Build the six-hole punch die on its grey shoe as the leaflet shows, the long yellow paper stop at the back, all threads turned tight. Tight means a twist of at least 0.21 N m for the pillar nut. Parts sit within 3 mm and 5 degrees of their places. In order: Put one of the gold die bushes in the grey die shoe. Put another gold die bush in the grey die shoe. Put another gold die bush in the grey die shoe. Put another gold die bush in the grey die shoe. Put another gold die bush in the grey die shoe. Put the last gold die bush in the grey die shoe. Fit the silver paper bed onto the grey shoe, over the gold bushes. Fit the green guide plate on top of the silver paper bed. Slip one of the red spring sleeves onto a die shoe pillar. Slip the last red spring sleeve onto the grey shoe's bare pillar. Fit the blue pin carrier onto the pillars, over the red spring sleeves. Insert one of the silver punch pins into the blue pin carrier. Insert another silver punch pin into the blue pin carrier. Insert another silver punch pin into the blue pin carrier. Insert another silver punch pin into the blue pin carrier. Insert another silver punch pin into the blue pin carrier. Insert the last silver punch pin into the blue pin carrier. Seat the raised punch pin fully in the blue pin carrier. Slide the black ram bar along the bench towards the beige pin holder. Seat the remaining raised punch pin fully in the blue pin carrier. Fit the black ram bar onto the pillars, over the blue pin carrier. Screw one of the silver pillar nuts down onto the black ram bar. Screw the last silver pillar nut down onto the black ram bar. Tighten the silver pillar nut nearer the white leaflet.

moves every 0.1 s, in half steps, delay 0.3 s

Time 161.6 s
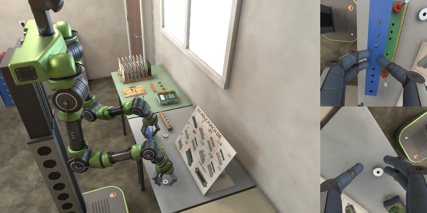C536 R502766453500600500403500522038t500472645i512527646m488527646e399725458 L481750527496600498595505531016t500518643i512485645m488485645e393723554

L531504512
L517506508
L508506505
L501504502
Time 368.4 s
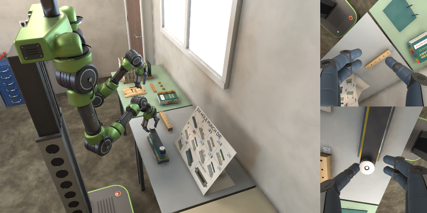C536 R481755550500600500421500438043t500466646i512526647m488526647e422707466 L466708608500600500546500589044t500531645i512470647m488470646e395707569

R513498532t500507499
R502498556t500501500
R496498550t500498500
R491498531
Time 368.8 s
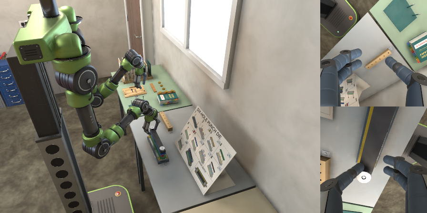C536 R483755546500600501425500433035t500474646i512526647m488526647e421707463 L465708607500600500546500589044t500531645i512470647m488470646e395707569

hold
hold
hold
hold
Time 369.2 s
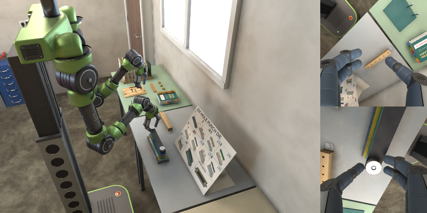C536 R483755554500600500426500433036t500473645i512526647m488526647e424707469 L466708608500600500546500589044t500531645i512470647m488470646e395707569

R476500508
R455500514
R444500504
R452500487
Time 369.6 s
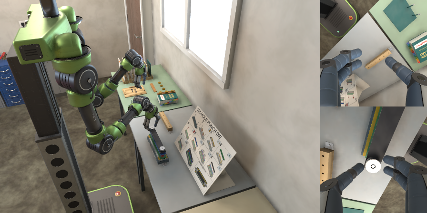C536 R483755554500600500426500433036t500473645i512526647m488526647e424707469 L465708607500600500546500589044t500531645i512470647m488470646e395707569

R483500480
R513500483
R531500485
R538500481
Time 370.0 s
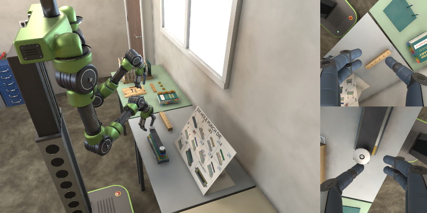C536 R475755554500600500426500433036t500473645i512526647m488526647e422707467 L465708607500600500546500589044t500531645i512470647m488470646e395707569

R535502469
R524502459t500505499
R513500452t500507499
R498500447t500509499
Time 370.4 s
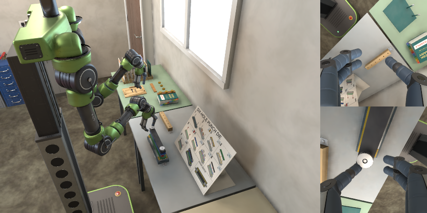C536 R479755553500600501427500432041t500468646i512526647m488526647e422707466 L465708608500600500546500589044t500531645i512470647m488470646e395707569

R476500449t500510498
R453500459t500511498
R435500493t500509498
R433500532t500502500
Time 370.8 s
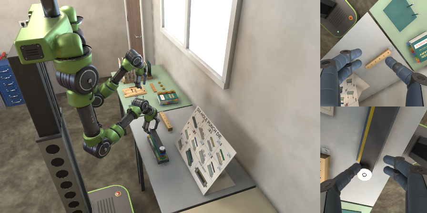C536 R481755545500600501426500433039t500470646i512526647m488526647e420708461 L466708607500600500546500589044t500531645i512470647m488470646e395707569

R463500558t500497501
R500500561t500496501
R529500543t500496501
R541500521t500498500
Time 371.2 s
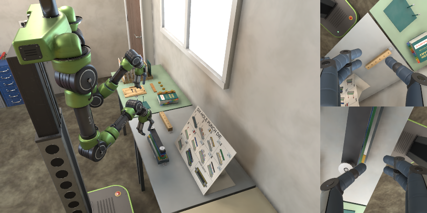C536 R472755546500600500426500433032t500477645i512526647m488526647e418707458 L465708607500600500546500589044t500531645i512470647m488470646e395707569

R545500500t500495501
R543498485t500494501
R539500469t500494501
R529502456 L503498493
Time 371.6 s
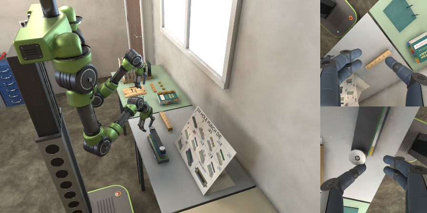C536 R475756553499600501426500432032t500477645i512526647m488526647e421707465 L465708608500600500546500589044t500531645i512470647m488470646e395707569

R516502450t500504499
R501500448t500506499
R476498449t500508499
R453498459t500509499
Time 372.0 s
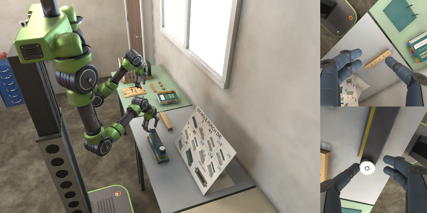C536 R482756550500600501426500432043t500466646i512526647m488526647e422707466 L466708608500600500546500589044t500531645i512470647m488470646e395707569

R435500493t500508499
R432500531
R462500556t500501500
R499500559t500498500
